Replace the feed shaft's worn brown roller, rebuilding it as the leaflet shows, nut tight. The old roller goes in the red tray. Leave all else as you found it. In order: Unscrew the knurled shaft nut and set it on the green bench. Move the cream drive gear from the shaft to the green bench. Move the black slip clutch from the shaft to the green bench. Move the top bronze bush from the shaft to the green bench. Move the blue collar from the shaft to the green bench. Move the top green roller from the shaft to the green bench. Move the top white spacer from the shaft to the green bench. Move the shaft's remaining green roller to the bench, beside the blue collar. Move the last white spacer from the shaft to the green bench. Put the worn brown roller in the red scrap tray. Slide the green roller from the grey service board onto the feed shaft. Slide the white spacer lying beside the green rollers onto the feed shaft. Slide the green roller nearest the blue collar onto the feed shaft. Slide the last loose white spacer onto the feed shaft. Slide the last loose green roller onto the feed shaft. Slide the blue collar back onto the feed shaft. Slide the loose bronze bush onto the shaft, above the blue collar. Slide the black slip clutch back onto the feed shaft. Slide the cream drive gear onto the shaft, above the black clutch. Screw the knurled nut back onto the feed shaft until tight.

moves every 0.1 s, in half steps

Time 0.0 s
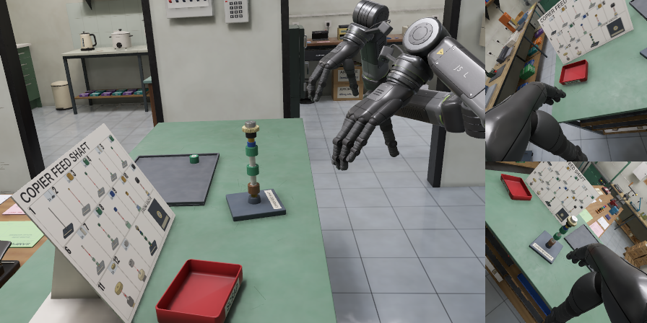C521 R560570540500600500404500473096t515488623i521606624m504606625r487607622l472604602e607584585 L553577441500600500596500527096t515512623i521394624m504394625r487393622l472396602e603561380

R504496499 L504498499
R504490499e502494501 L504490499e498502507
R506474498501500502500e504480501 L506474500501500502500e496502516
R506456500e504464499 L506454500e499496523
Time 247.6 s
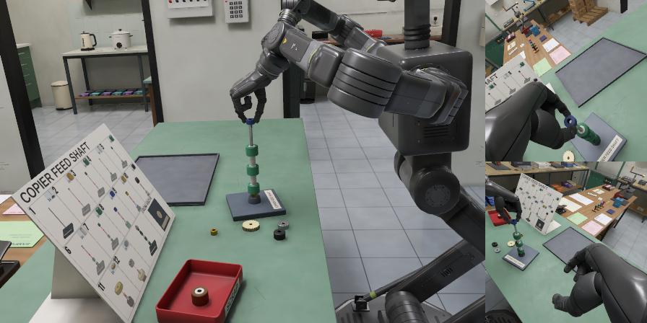C521 R527555596513591460405500469026t515518624i515575625m506544574r490540566l479539559e598541673 L501577518504598517597500477007t515469624i516439625m506455563r490457556l478458551e547541429

hold
hold
L500508498
L500522498
L500544498
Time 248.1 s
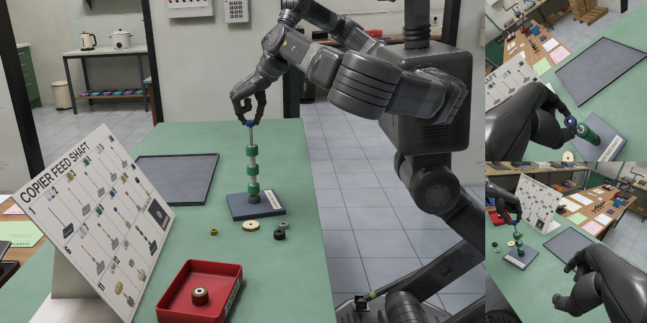C521 R528555596513591460405500469026t515518624i515575625m506544574r490540566l479539559e598541673 L501579518504598517597500477007t515469624i516439625m506455563r490457556l478458551e547542428

L502556500
L502556500e496518499
L500544500
L500528498
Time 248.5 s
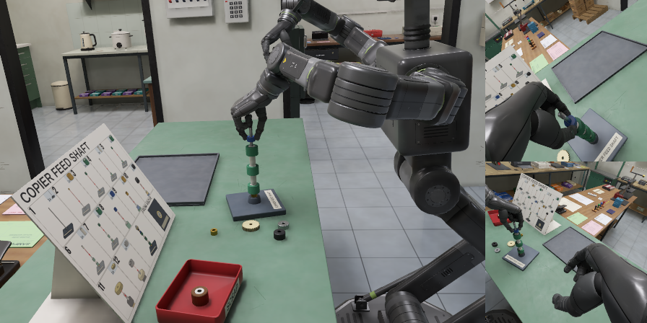C521 R527555596513591460405500469026t515518624i515575625m506544574r490540566l479539559e598542673 L501589518504598517597500477007t515469624i516439625m506455563r490457556l478458551e546545428

L502518498t501489497i501510497
L502510498t500496499i500503499
Lt500501500i500499500
Li500499500
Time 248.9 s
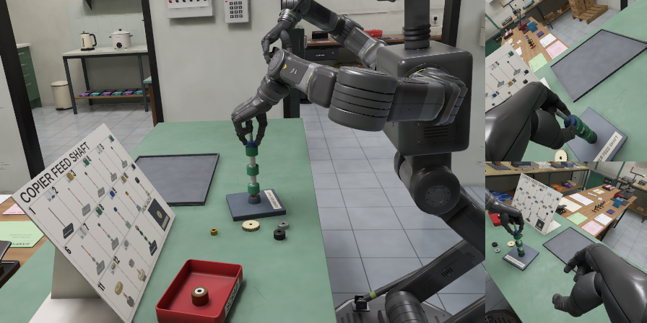C521 R528555596513591460405500469026t515518624i515575625m506544574r490540566l479539559e598541673 L501592518504598517597500477009t515470624i515438625m506455563r490457556l478458551e546547427

Lt500502500i500499500
Lt500502500i500498500
Lt500506500i500494500m500500502r500501501l500501501
Li500493500r500501502l500500503
Lm500501507r500502506l500501504
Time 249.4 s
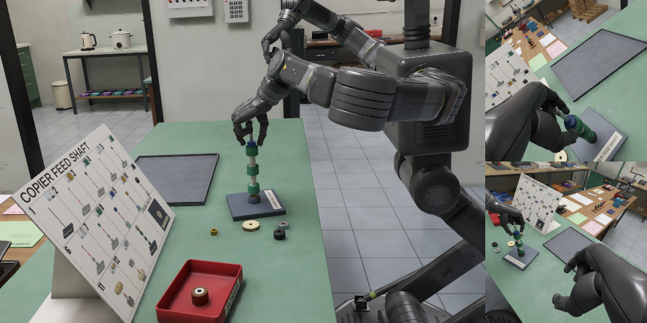C521 R527555596513591460405500469026t515518624i515575625m506544574r490540566l479539559e598542673 L501592518504598517597500477018t515476624i515431625m506455564r490458558l478459553e546547427

Lm500500506r500501504l501503504
Lm500500506r500503504l501502505
Lm500500505r500502503
L500496498m500501504r500501503
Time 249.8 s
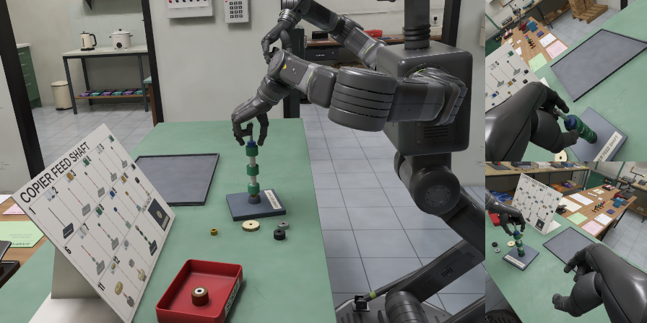C521 R527555596513591460405500469026t515518624i515575625m506544574r490540566l479539559e598542673 L501592518504598517597500477019t515477624i515429626m506456572r490461563l478461558e546547427

L500494498m500500502l500500502
L500492498m500500501r500500502
Lr500499502
L502496500
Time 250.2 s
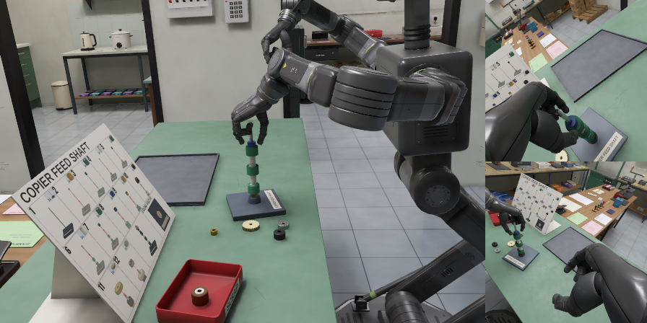C521 R527555596513591460405500469026t515518624i515575625m506544574r490540566l479539559e598542673 L501591518504598517597500477019t515477624i515429626m506457574r490460566l478461560e546546427

hold
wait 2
L500498490
L496496479
L491496460
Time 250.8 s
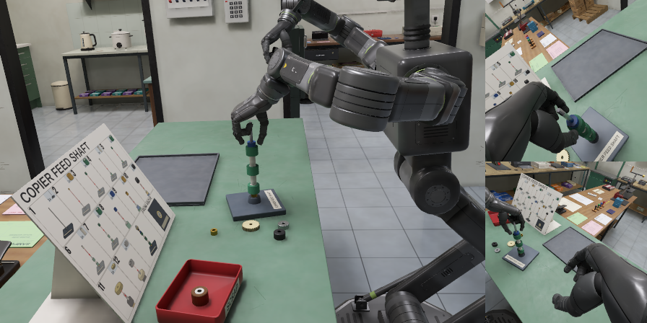C521 R527555597513591460405500469026t515518624i515575625m506544574r490540566l479539559e598542673 L501591517504598517597500477019t515477624i515429626m506457574r490460566l478461560e547547426

L486498444
L475510428t500495499i500505499r500500499l501500499
L462524420t500498500i500502500r499500500l501500500e544522462
L449546423t500495499i500505499r500500499l500500499
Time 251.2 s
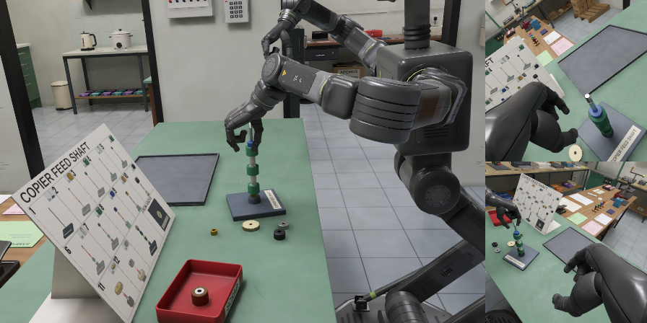C521 R528555596513591460405500469026t515518624i515575625m506544574r490540566l479539559e598541673 L496593504504598517597500477015t515474624i515432625m507457574r490460566l479461559e555551419

L441558434t500501500i500499500r500500501l500500501
L438570441l500500501
L437570443t500502501l501500500
L441572446
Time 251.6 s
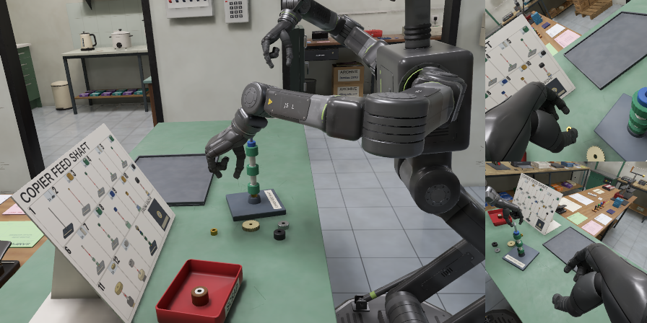C521 R528555596513591460405500469026t515518624i515575625m506544574r490540566l479539559e598541673 L485604493505598517597499477015t515475624i516432625m507456574r490460566l479461560e557556417

L449576449
L462586462e493522503
L478588475
L492572488
